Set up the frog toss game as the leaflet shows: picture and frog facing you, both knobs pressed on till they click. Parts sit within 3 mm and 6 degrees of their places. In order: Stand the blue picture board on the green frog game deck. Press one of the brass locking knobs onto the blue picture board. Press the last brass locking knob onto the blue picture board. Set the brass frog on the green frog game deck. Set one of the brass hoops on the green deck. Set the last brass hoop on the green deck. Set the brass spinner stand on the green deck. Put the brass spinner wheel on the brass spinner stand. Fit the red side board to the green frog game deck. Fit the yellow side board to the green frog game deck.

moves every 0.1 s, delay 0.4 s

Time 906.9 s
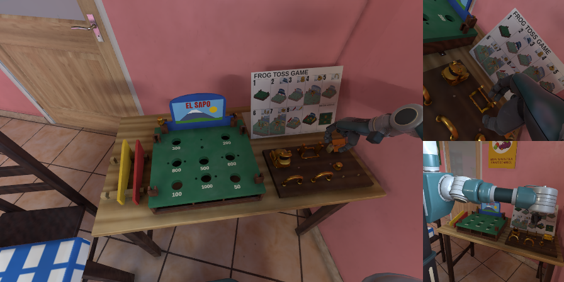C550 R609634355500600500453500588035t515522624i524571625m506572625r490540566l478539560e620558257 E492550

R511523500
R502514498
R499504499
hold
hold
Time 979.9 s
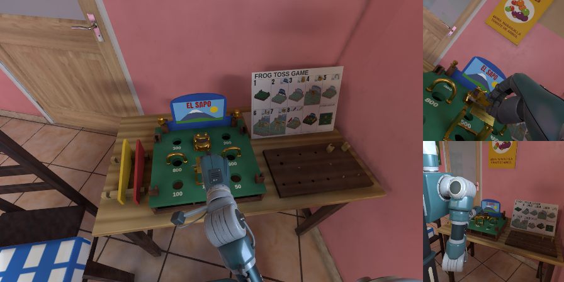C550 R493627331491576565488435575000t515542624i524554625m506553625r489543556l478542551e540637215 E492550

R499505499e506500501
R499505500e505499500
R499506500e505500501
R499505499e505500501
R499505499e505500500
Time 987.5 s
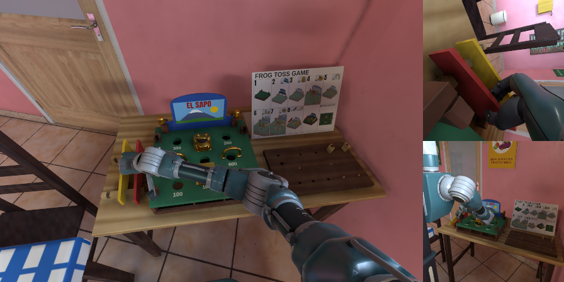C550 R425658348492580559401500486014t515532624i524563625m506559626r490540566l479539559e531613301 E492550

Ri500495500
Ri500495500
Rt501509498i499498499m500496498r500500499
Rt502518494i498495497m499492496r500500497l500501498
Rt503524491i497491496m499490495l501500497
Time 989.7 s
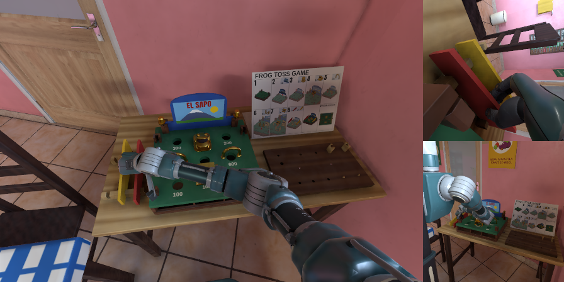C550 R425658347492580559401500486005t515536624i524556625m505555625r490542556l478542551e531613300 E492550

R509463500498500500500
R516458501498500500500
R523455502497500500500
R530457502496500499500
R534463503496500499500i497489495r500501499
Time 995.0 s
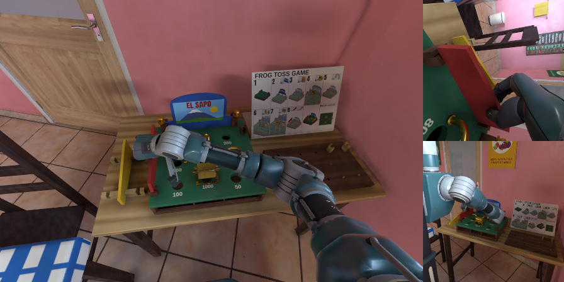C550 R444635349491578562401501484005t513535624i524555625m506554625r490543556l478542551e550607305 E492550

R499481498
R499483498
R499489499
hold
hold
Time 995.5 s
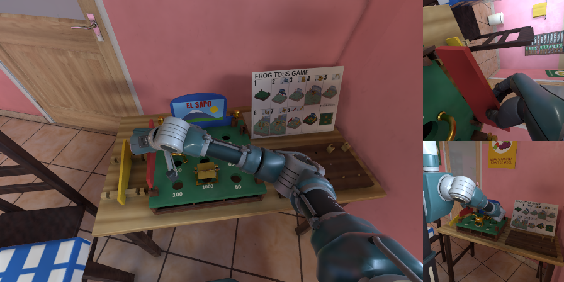C550 R444627349491578562401501484005t514535624i524555625m506554625r490543556l478542551e550604307 E492550

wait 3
R499500498
hold
hold
R499500499
hold
R499500499
R499502499501500500500
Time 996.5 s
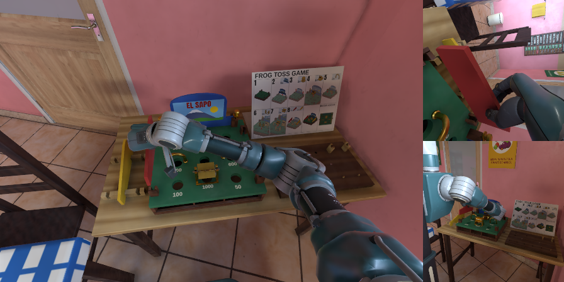C550 R444624349491578562401501484005t514535624i524555625m506554625r490543556l478542551e550602308 E492550

R498504500502500500500
R499505501503501500500t505521492i497490496
R499505501503501500500
R498505500503500500500
R498504500
R499504499
R500505499
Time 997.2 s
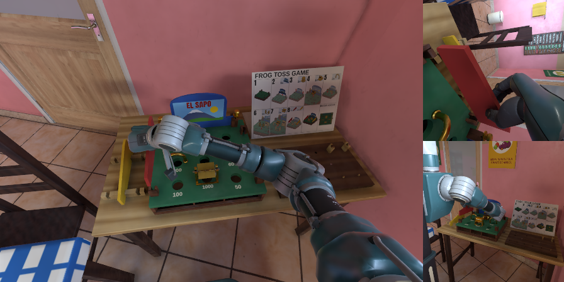C550 R444626349491576564401502485005t515535624i524555625m506554625r490543556l478542551e550603308 E492550

R500505499
R499505499
R499505499
R499505498
R499505499
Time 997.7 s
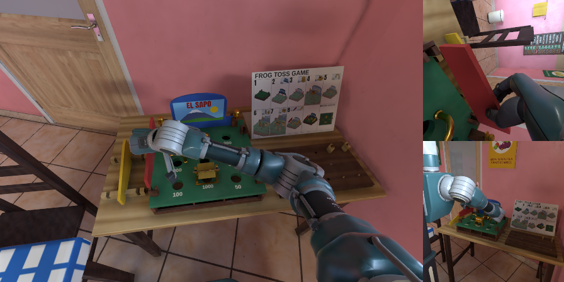C550 R444628350491575566401502485005t515535624i524555625m506554625r490543556l478542551e550604307 E492550

R499503501
R499501503
R499500503
R499499501
hold
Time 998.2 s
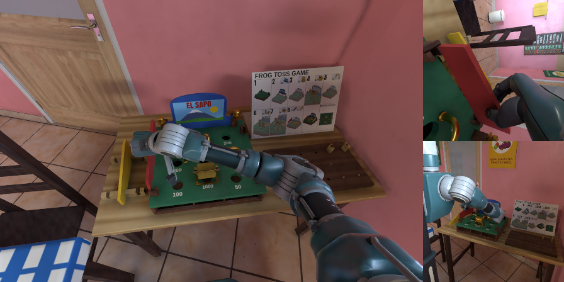C550 R443631350491575566401502485005t515535624i524555625m506554625r490543556l478542551e550606306 E492550

hold
R499500500
R499501499501499499500
R500502498503498497500
R501504498505498497500
R500505497505498499500
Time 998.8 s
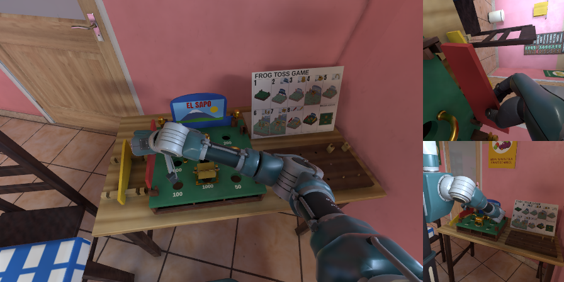C550 R443631351491575565401502485005t515535624i524555625m506554625r490543556l478542551e549605306 E492550

R500506496505499500500
R500506496505500500500
R499506496505500500500
R499505497
R499505498
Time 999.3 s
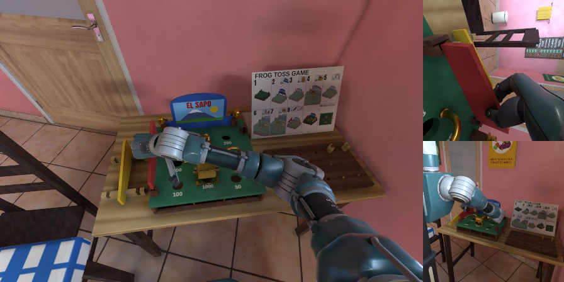C550 R444633351491571570402506482005t515535624i524555625m506554625r490543556l478542551e550606306 E492550

R499504499
R499505499t503521492
R499505499
R499505499
R499506499
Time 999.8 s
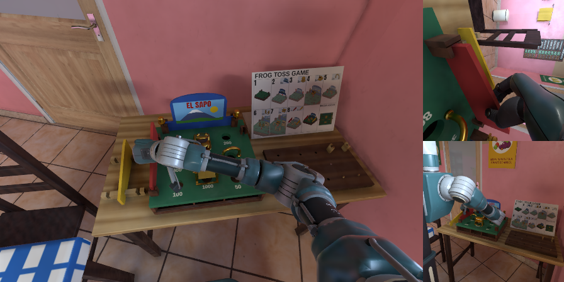C550 R444636350491567574402507482005t515535624i524555625m506554625r490543556l478542551e551609303 E492550

R500505499
hold
hold
R499501499t502519493i498491496m499491495
Rt501509498i499496499m500496498
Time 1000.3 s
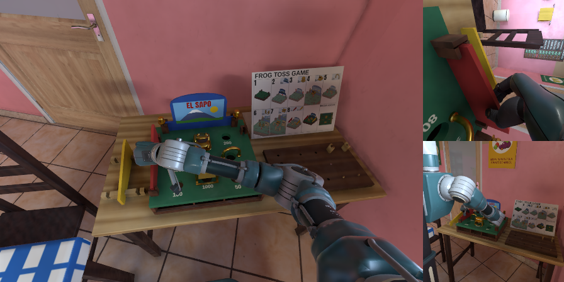C550 R444639350491567574402507482005t515535624i523555625m506554625r490543556l478542551e551610302 E492550

Rt501500500i500501500m500501500
Rt501499500
Rt500499500i500502500m500502500
Rt500498500i500502500m500502500
Rt500497500i500504500m500504500
Rt500493500i500508500m500509500r500498504l500499504
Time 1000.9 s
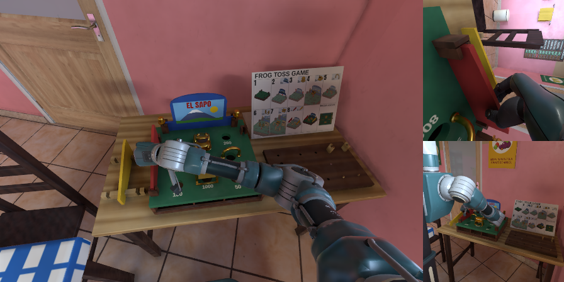C550 R444639350491567574402506482008t515534625i523557625m506556625r490543556l478542551e551610302 E492550

Rt500495500r500499504l500499503
Rr500498507l501498505
Rm500502500l500500503
Rr500500503l500501503
Rr500500502l500500502
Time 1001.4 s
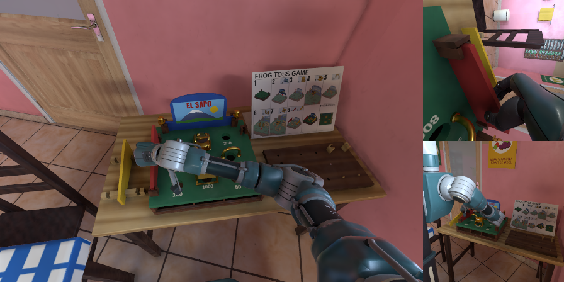C550 R444639350491567574402507482020t515528625i523563625m506563625r490542558l478541553e551610302 E492550

R500492496t500501500r500500502
R499481494t501500500i500501500m500501500
R492475493t500498500i500503500m500503500r500500501l501500501
R483475493r500500501
R468480493498501500500
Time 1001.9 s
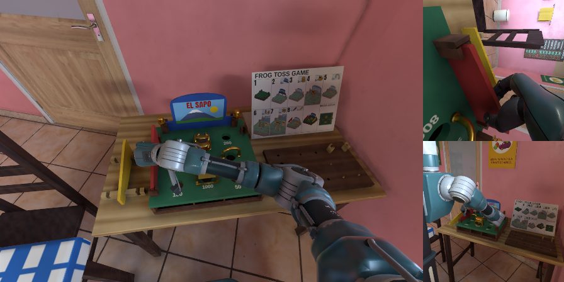C550 R444639349491567573402507482025t515527625i523566625m506566625r490541564l478540558e551610302 E492550

R455486494495502501500l500499501
R450499495492502501500
R452514496490503501500
R460528497489503502500
R468537497490502502500e471497496
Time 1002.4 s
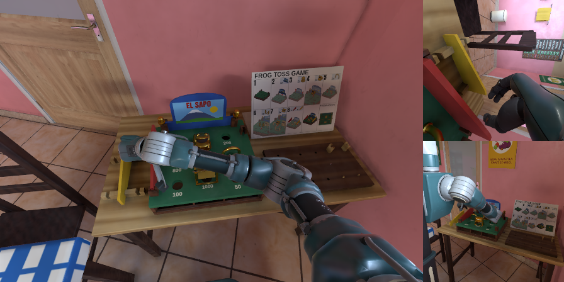C550 R434628346491569572402506483029t515525625i523569625m507569625r490540566l479540559e543607305 E492550

R480537499493502501500e484491502
R491529503e493491505
R499519503e499496503
hold
hold
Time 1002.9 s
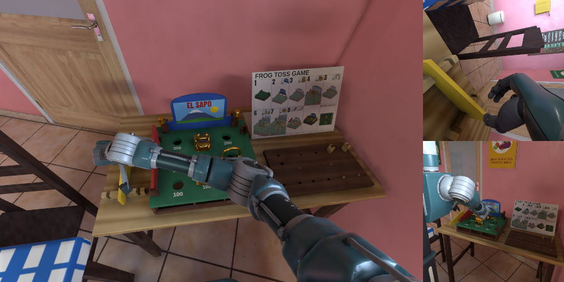C550 R413640344493581559401501487029t515525625i523569625m507569625r490540566l478539560e521606304 E492550

hold
R500500499
hold
R500503500
R500513503500499501500e500496503
R500522505500498501500e499493505
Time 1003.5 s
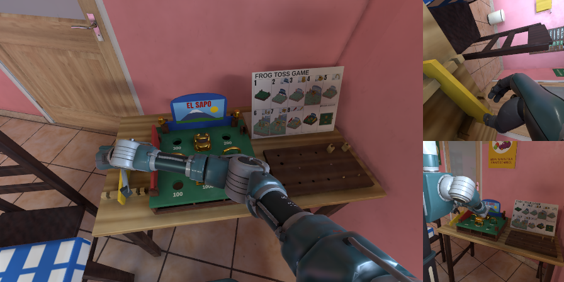C550 R411647345493581558401501488029t515525625i523569625m507569625r490540566l478539560e519604306 E492550

R500524506e497493504
R499520504e495495502
R500511501e497497501
hold
hold
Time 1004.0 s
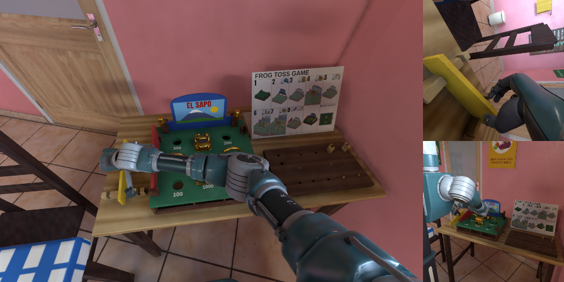C550 R411653347492581558401500486029t515525625i523569625m507569625r490540566l478539560e519602306 E492550

Rt500505500i500496500m500496500
Rt500506500i500495500m500495500
Rt500506500i500495500m500495500
Rt500505500i500495500m500495500
Rt500505500i500495500m500495500
Rt500505500i500495500m500495500
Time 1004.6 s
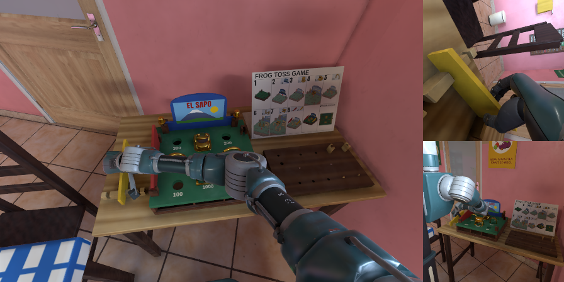C550 R411658348492581558401500486027t515526625i523568625m507568625r490540566l478539560e518601307 E492550

Rt500506500i500495500m500495500
Rt500506500i500495500m500495500
Rt500503499i500499500m500499500
Rt501511496i499496498m499496498r500500499l501500499
Rt502519492i498492496m499492495r500500497l501500497
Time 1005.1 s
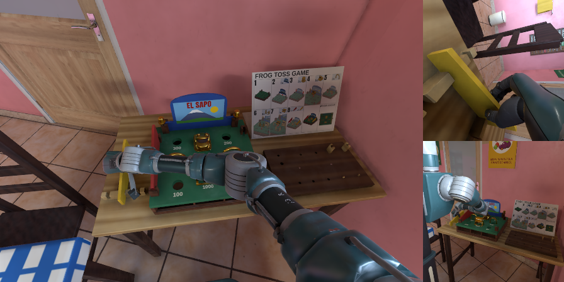C550 R411658348492581558401500486010t515535625i524560625m507560625r490540566l478539560e518601307 E492550

Rt503522491i498489496m499490495
Rr500500497l501500497
Rr500500497
Rm500490495l501501498
Rr500500497l500500498
hold
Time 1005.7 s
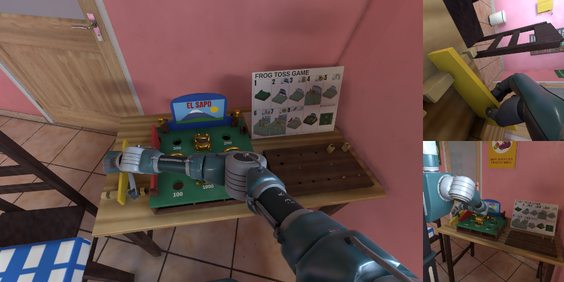C550 R411658348492581558401500486005t515538624i524557625m506558625r490540563l479539557e518601307 E492550

Rt502521491r500501497l500500498
hold
R500499499
Rt502521492i498489496r500501498l500501499
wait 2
R501488499r499501499l500501499
R501477499
R502472499
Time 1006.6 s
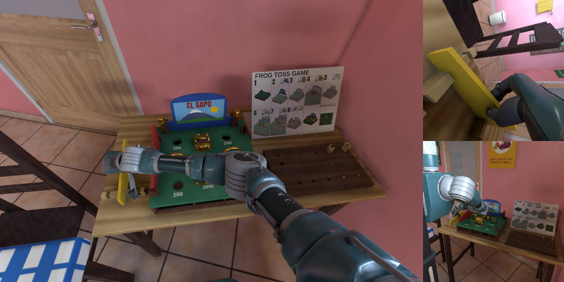C550 R411658348492581558401500486005t515538624i524557625m507558625r490541557l479540552e518601307 E492550

R505472499
R513467501
R522462502499500500500
R529458503
R532457502
